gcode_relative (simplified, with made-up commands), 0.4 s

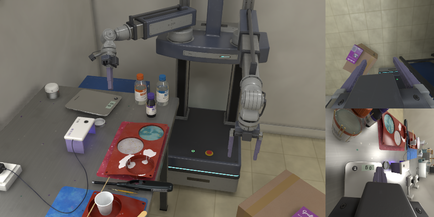R 532 -412 863, 69 22 -69, 73 -16 67, 0. L 793 170 791, 0 0 -100, 0 -100 0, 80. Camera 1741 51 1616, -81 -15 -56, -19 98 0

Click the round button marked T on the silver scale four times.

T1 G91 G1 X-32.9 Y7.1 Z-3.6 A-0.4 B1.6 C4.7 S0.3
T2 G91 G1 X0.0 Y0.1 Z0.0
